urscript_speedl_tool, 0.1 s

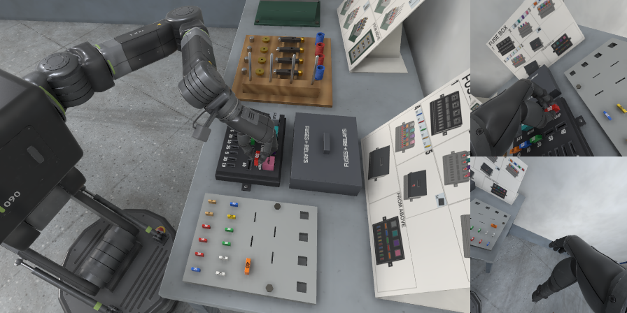R -283 333 27, 0 100 0, 90 0 -43, 96, tips 15 -12 123, 21 106 124, 4 106 125, -13 107 122, -28 104 102. L 19 565 414, 4 100 -2, -98 4 17, 4, tips 15 -37 124, 24 -55 126, 6 -56 125, -10 -42 56, -22 -42 51. Base. Camera 655, -5 81 59, 100 6 0

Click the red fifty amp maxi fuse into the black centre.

speedl(in_tool([0.004, 0.000, -0.001, 0.00, 0.00, 0.00]), a=5) # right
rq_move(0) # right
set_thumb([0.000, 0.000, 0.000]) # right
set_index([0.000, 0.000, 0.000]) # right
set_middle([0.000, 0.000, 0.000]) # right
set_ring([0.000, 0.000, 0.000]) # right
set_little([0.000, 0.000, 0.000]) # right
speedl(in_tool([-0.146, 0.056, 0.041, 0.00, 0.00, 0.00]), a=5) # left
rq_move(255) # left
set_thumb([0.000, 0.000, 0.000]) # left
set_index([0.000, 0.000, 0.000]) # left
set_middle([0.000, 0.000, 0.000]) # left
set_ring([0.000, 0.000, 0.000]) # left
set_little([0.000, 0.000, 0.000]) # left
set_base([0.000, 0.000, 0.00])
